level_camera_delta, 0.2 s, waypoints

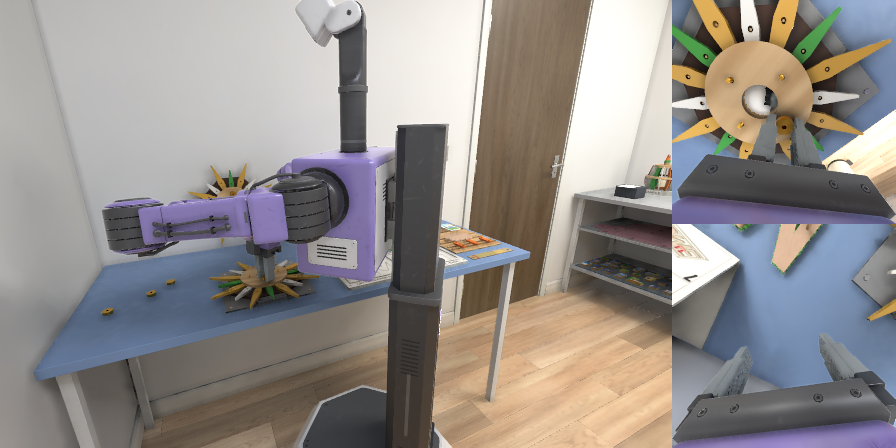R -178 378 1176, 0 100 0, -38 0 -92, 94. L -213 406 836, 0 100 0, 81 0 -59, 23. Base. Camera 455, -1 29 96, 100 2 0

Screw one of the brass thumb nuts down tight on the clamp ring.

R500500500 L500503500500503499494 B500500500
